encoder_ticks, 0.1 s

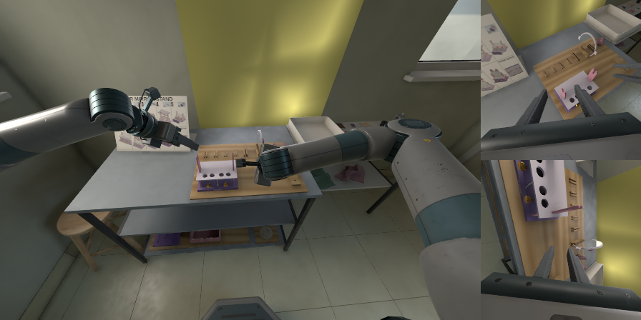R joints 87 33 -97 133 -142 93 24, 604 -102 129, 70 2 -71, 70 -23 68, 33. L joints 88 52 -75 127 69 -73 -127, 619 168 237, 55 -32 -77, -42 -91 7, 70. Torso joints 617. Base. Head -3 42. Camera 139 -4 589, 74 -4 -67, -5 -100 0
3039,2419,939,3556,430,3103,2322,33,3047,2644,1193,3494,2830,1215,605,70,617,0,0,2048,2013,2526

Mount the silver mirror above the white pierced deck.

2990,2449,1041,3449,435,3050,2488,33,2966,2830,1218,3580,2821,1440,402,70,618,0,0,2048,2015,2526
